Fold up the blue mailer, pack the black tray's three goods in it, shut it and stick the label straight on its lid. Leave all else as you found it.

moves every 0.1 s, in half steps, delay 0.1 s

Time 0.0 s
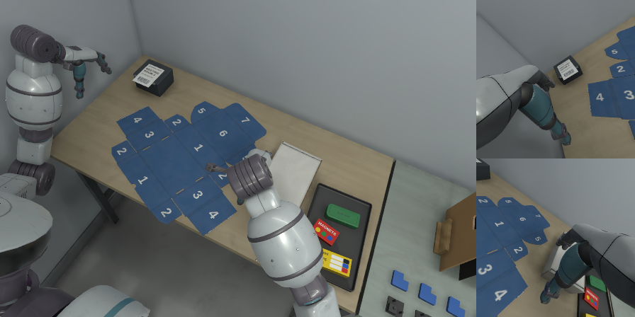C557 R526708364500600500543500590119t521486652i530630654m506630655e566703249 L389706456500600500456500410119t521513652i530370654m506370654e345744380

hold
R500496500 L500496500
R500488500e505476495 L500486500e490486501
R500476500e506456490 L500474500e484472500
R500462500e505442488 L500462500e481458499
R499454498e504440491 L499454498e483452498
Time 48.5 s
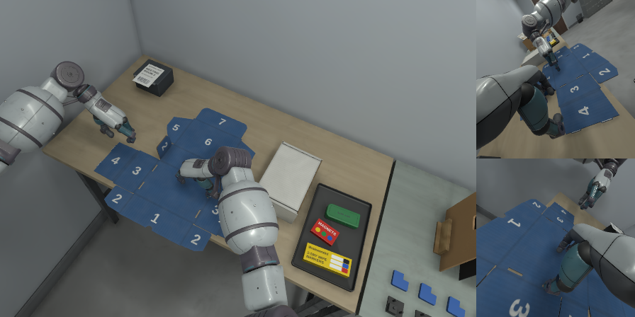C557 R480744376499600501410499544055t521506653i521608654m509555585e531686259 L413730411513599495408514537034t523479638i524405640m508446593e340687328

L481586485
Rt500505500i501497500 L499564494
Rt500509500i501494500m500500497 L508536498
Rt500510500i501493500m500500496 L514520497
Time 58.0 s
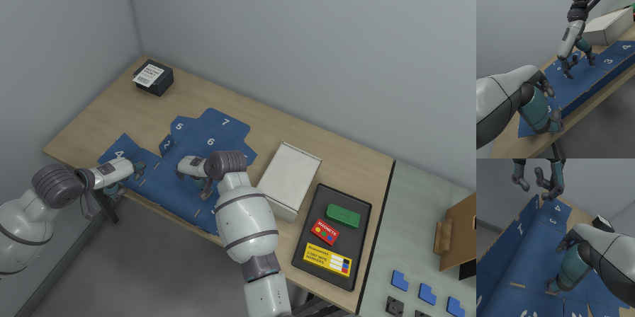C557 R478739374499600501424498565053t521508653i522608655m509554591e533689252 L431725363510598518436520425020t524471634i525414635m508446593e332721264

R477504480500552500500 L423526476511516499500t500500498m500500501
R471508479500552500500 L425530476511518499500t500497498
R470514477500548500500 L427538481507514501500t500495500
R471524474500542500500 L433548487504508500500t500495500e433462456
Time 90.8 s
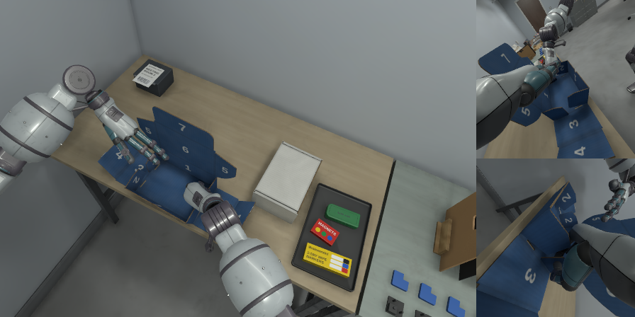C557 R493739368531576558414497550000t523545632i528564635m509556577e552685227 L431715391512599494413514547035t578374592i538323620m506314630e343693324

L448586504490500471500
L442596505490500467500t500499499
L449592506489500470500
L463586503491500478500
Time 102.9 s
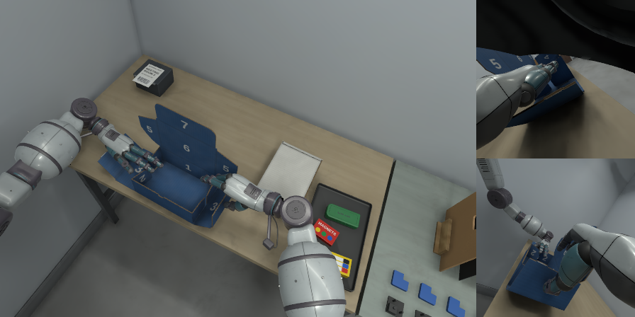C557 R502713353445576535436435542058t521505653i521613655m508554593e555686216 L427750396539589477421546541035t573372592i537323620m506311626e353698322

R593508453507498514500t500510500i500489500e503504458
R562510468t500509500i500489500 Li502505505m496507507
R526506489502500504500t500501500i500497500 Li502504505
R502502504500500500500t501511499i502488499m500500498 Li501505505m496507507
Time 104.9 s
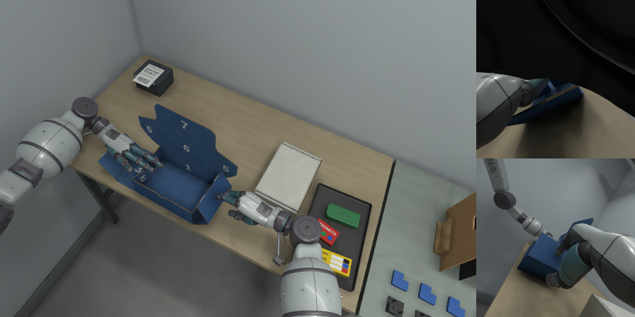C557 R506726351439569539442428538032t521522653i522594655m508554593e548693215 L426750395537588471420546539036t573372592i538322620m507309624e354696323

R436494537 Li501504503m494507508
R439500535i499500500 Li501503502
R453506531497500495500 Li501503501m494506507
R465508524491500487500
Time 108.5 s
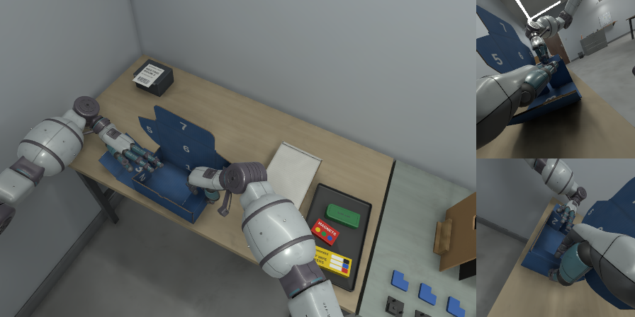C557 R488732362495600503416494555016t522534653i522586654m508554587e557668245 L426750395534588468419545538036t573372592i538322619m507309624e355696324

R508504498i501495499
Li500501500
R506506499 Lm493509509
Rt499502500i500495500 Li500502502
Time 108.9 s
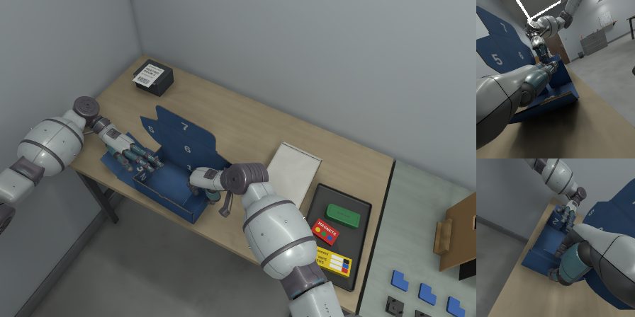C557 R489731361495600503417495555016t522534653i523586654m508554588e557667244 L426750395534588467419545537036t573372592i538321617m504311626e355696324

Rm500500501 Li500500501m497507507
Ri500494499 Lm498505505
R501508502t500503499i501493499
R501516502 Li500503505m499504504
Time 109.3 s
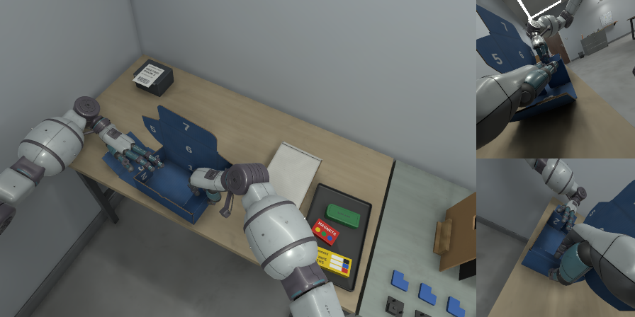C557 R489731361496600503417495555015t522534653i522585655m508554588e557667244 L426750395533588467418545537035t573372592i538320616m503313629e355696324

R501520502t500503499 Li500505506m499503503
R501520502
R500518500t500502500 L499512498500500509500i501506507m499502503
R500520500t500503500 Lm499502503
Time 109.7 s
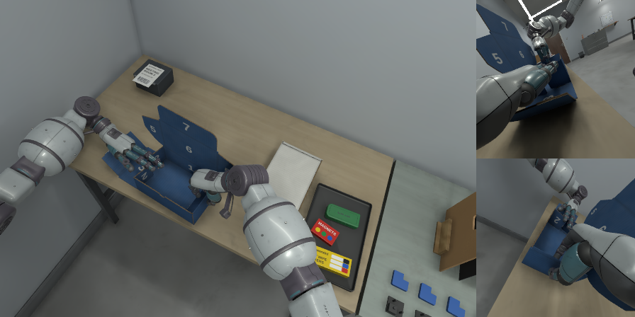C557 R489734361496600503416495555011t522536652i523580654m509554588e556668244 L426750395533588467418545536034t573372592i537321617m505314629e355696324

R502524499t500504500i500497500 Li502505506m499502502
R502530499t500506499i500496499m500500501 Lm499502502
R502534499t501508498i501495499
R504536498t500508498i501493498m500500502 Li502506506m499501501
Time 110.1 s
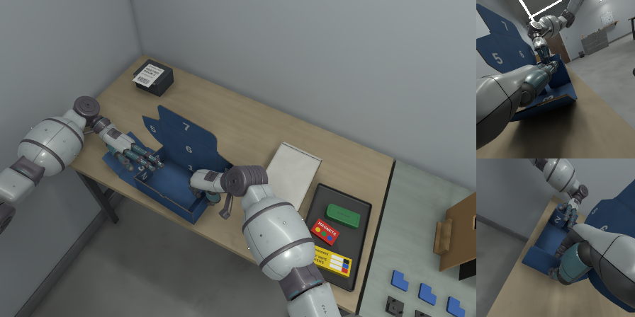C557 R489735361496600503416495555010t522536653i523579654m509554585e556669244 L426750395533588467418544536035t573372592i537321618m506312628e355695324

R504536498t500509498i501493499 Lm499501501
Rt500510498i501493499m500499503 Li503506507
Li503506507m499501501
Rt501512497i501493498m500499503 L503512501
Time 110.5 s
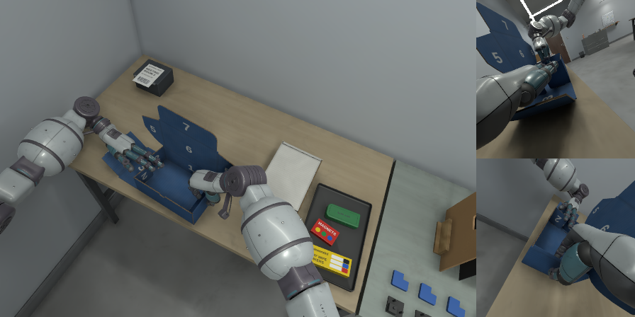C557 R489735361497600503416495554010t522536652i524576653m509556583e555669245 L425750394532588466417544535035t573372592i537322618m506311626e355695324

Rt501513497i501492498 Li503507508
Rt501514497i501491498m500499502 Li503508509
Rt501515496i501491497
R505528497t501516496i502490497m500498502
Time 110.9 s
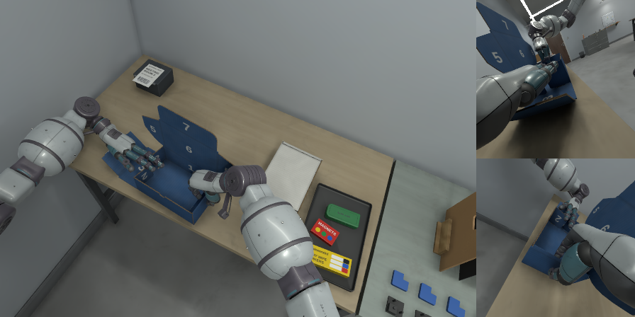C557 R489736361497600503416496554010t522536652i524575653m509556582e555669245 L426750394533588466417544535036t573372592i537321617m506311626e356696324

R504520498t501517496i502489497m500498500 Li503508509
R504512498t501516496i501491497m500499499 Lm499501502
R502504499t501513497i501493498m500499498 Li503509510
R502496499t501510498i501496499
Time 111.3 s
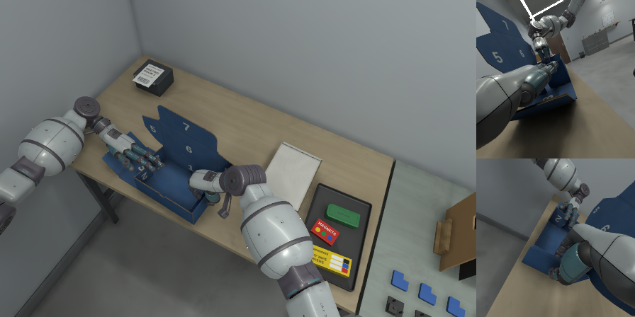C557 R489735361497600503416496554010t522536653i524575653m509557583e556669245 L426750395533588466418544535036t573372592i538321618m507310625e355696324

R502490499t500507499i500498500m500499497 L499512498i502509510
R500486500t500505499i500499500e505488497 Lm497502503
R500484500t500502500i500499500
R500488500t499500500i500500499m500499501 Li501508509m496501501
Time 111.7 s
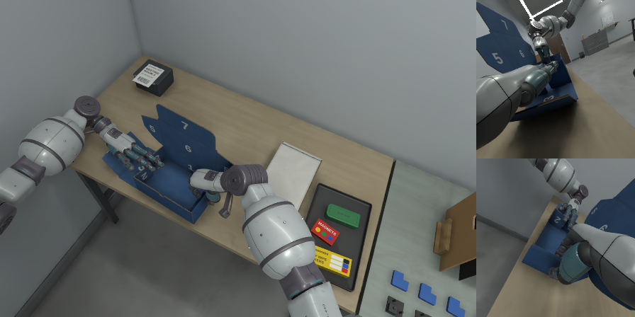C557 R489734361496600503416495555010t522537653i524578654m509556580e556668244 L426750395533588466418544536035t573372592i539323620m508310625e355696324

Rt500499500i500500499m500499503 Lm496503503
Rt500499500m500499505 Li501507507m496503503
Ri500498500m500499505 Lm496503503
Rt501504499i501493499m500500503 Lm496501501
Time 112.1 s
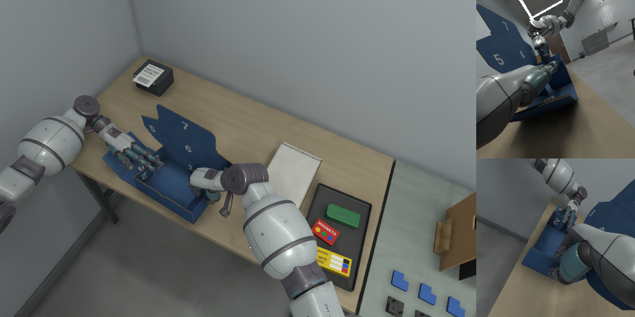C557 R489732361496600503417495555012t521535653i523581654m509555582e557667244 L426749395533588466418545536034t573372592i538325622m507310626e355695324

Rt501509498i502488497m500501500 Li501505504m496503502
Rt501511498i502488497m500501497 Li501504504m495501500
Rt501509498i501492498m500500496 Li502503503m495503501
Rt500507498i500495499m500500496 Li502504504m495501500
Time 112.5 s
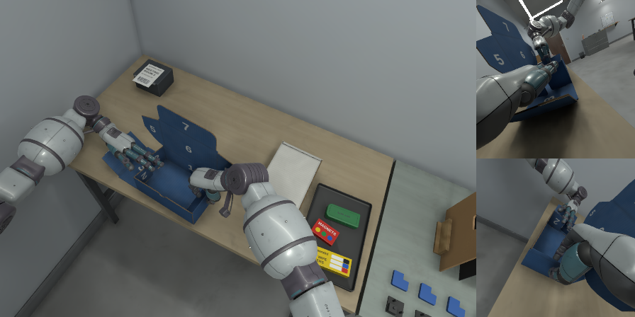C557 R489732361496600503417495555008t522537653i524575653m509555584e557667244 L426749395534588467418545536034t573372592i537326623m507310626e355695324

Rt500504499i500499500m500501497 Li502503504m496502500
Rt500502499i500501500 Li502505505m498501499
Rt500501500i500502500m500500501 Li501504505m499503501
Rm500499503 Li501505506m500500499
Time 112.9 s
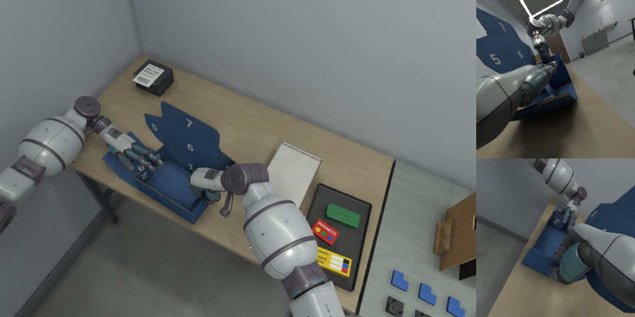C557 R489732361496600503416495555008t522537653i524575654m509556580e557667244 L426750395533588466418544536035t573372592i538322619m503311625e356695324

Rt500501500i500502501m500499505 Lm501498497
Rt500504499i500498500m500499505 Lm501500502
Rt501514497i501488497 Li500507508m502497497
Rt503525492i504476491m500501500 Lm502503504
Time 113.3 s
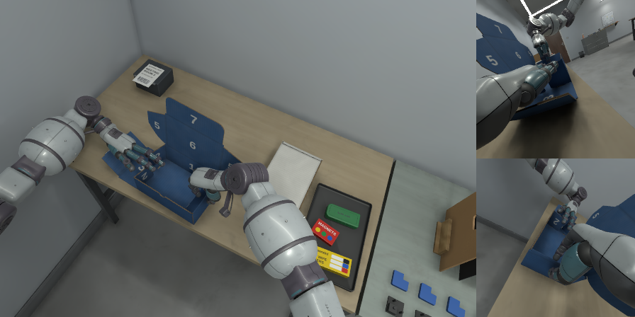C557 R489732361496600503416495555011t521535653i524578654m509555584e557667244 L426750395532588466417544536036t573372592i539321617m504310623e356695324

R498504501t503532489i505471488m500501497 Lm502503505
Rm500500496 Li499508508
Rt503531488i505473488m500500496 Li499508509m501501502
R496504502t503530489m500500497 Lm500504504
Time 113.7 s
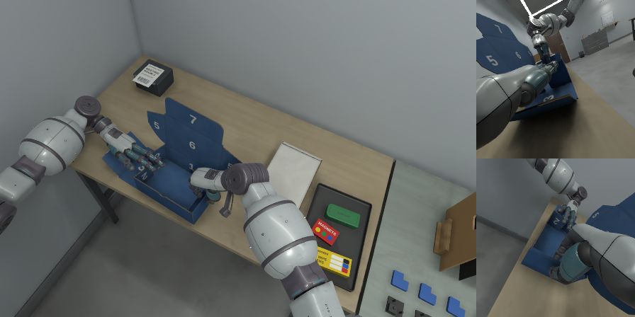C557 R489732361496600503417495555005t522539652i524573653m509555583e557667244 L426750395532588466417544536035t573372592i538322619m506310625e356695325

R496508502m500501497 Lm500503504
R496512502 Lm500504504
R496516500 Lm500502503
R496522500
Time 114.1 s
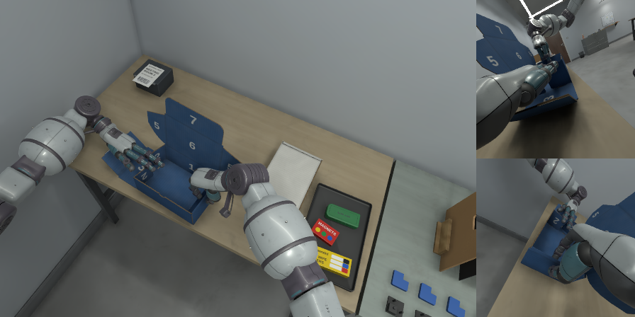C557 R489732361496600503417495555004t523540652i528573653m509556579e557667244 L426750395532588466418544536035t573372592i538323620m507311626e356695325

R496526500498498501500
R496530500
R496534500 Li500506506
R496538500 Lm499502503
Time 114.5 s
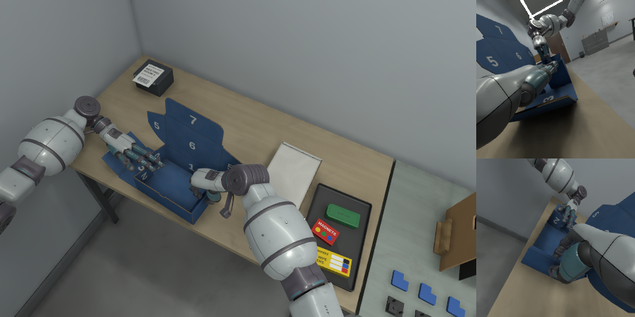C557 R490733361496600503417495555003t524541652i528573653m509556579e557667244 L426750395532588466417544536035t573372592i537323620m507311626e356695325

R496542500 Li500506506m499502502
R496544500
R496542500i501479491
R496544500 Lm500502503
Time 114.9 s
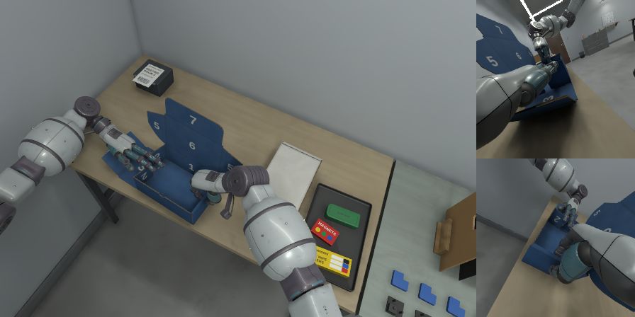C557 R490735361496600503417495555000t523542651i528568651m509556579e556668244 L426750394533588466418544535035t573372592i537323620m506311626e356695324

Li501506507m500502503
hold
hold
R497538499505500511500 Li502506507
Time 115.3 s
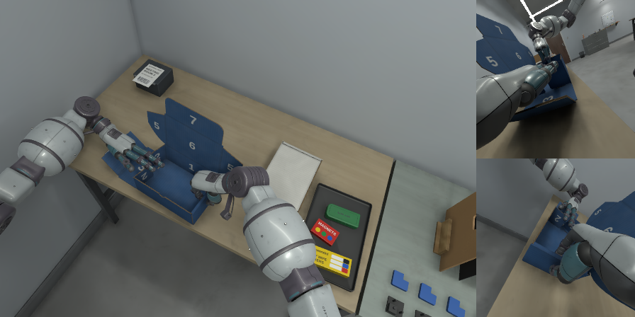C557 R490735361496600503417495555000t522543651i527565650m509556579e556669244 L426750394532588466417544535035t573372592i537323619m506310625e356695324

R499536498512502519500
R501536497514504524500
R501536497515504526500 Li502506507m500504505
R502536499516504528500
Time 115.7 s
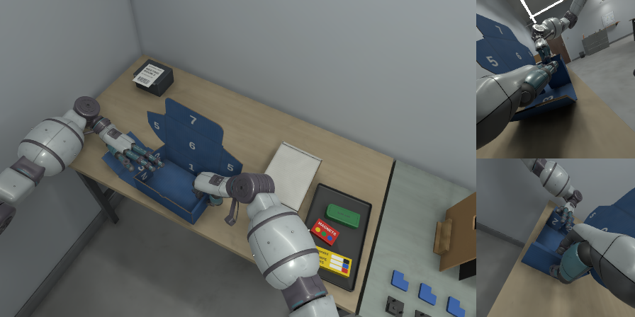C557 R490735361487599510419484556000t522543651i527566651m509556578e556672239 L426750394533588466417544535036t573372592i537322619m506310625e356695324

R502538499515504526500
R498546501511502517500e484538472 Li502506506
R496554502e483528488 Li502505506m500503503
R495556503 Li502505506
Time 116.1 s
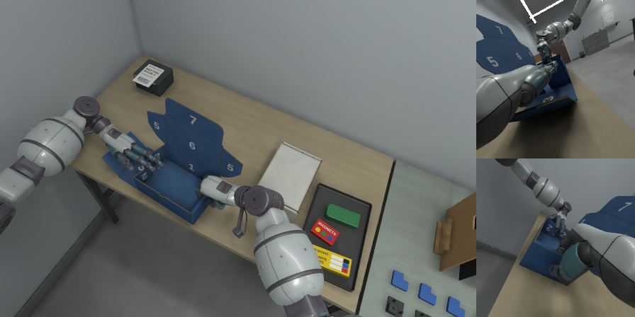C557 R491735360473594520424466555000t522544651i527567652m509558579e555679231 L426750394533588466417544535035t573372592i537323620m506310626e356695324

Li502505505
Li502507507
hold
Li502506506
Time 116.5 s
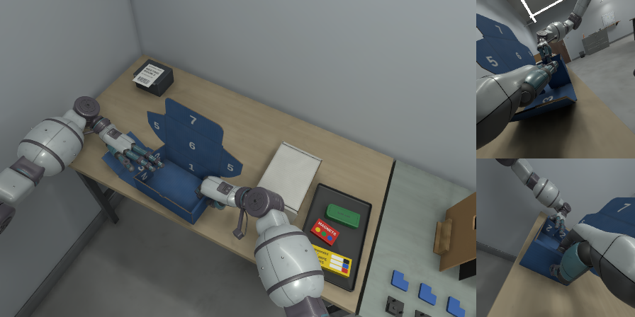C557 R491735360473594521423466554000t522544651i527567652m509558579e555679231 L426750394532588466417544535035t573372592i537323619m506311627e356695324

hold
R496558505t502520493i501485493
R496564505t501516495i500489495
R496566505t501513497i500492497 Li503506507
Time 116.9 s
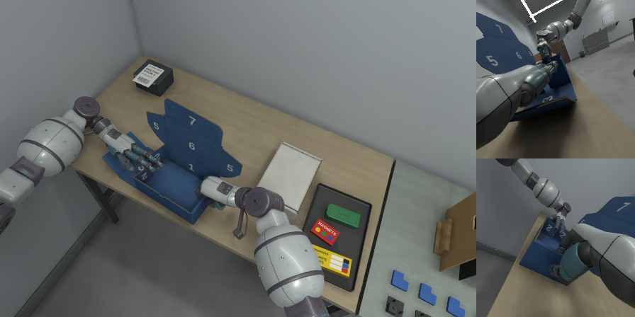C557 R491735360473594521423466554000t522544651i527568652m509558579e555679231 L426750394532588466417544535035t573372592i537323619m507311627e356695324

Rt501511498i500494498 Lm500501501
Rt501509498i501495498
Rt500509498i500496498
Rt500508498i500496499 Lm500500501
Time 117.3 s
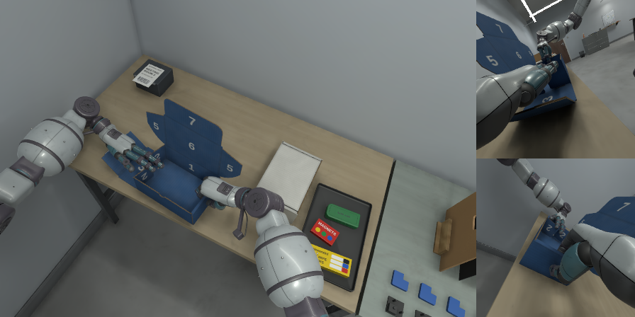C557 R491736360473594522423466554000t522543651i525568652m509559579e555679231 L426750394532589466417543535035t573372592i537322619m507312627e356695324

Ri500497499 Lm499500500
Rt500508499
Rt500508499i500498499 Lm499501501
R495564503t500508499 Li504507507
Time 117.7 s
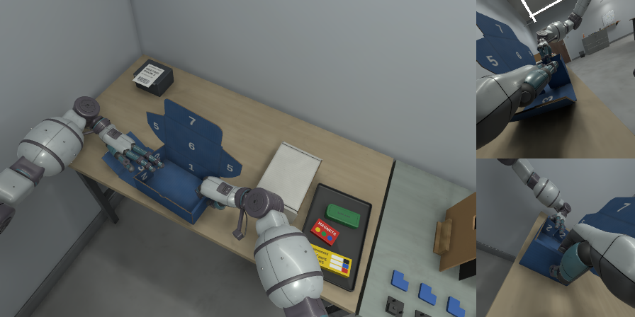C557 R491736360473594523423465554001t522542651i525568652m509559579e555679230 L426750394532588466417543535035t573372592i537322619m506311626e356695324

R495562503t500506499i500499500m500498500
R496550502t500502499m500500501
R499534503t500500499i500501500 Li503506507
R499520503 Li503507508
R499506503t501500500i500501500 Li503507508
